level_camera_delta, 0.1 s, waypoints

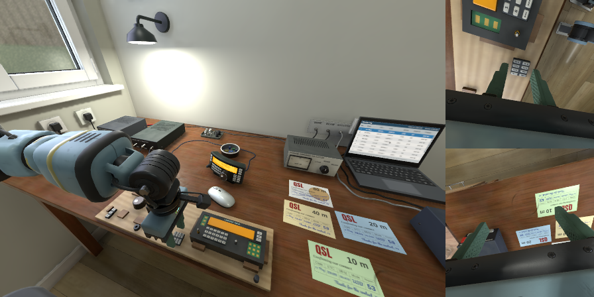R 381 244 55, 0 100 0, -95 0 31, 110. L -123 396 212, 0 100 1, -26 1 -97, 38. Base. Camera 437, 0 53 85, 100 0 0

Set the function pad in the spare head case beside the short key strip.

R500500500 L499513500500500500500 B500500500
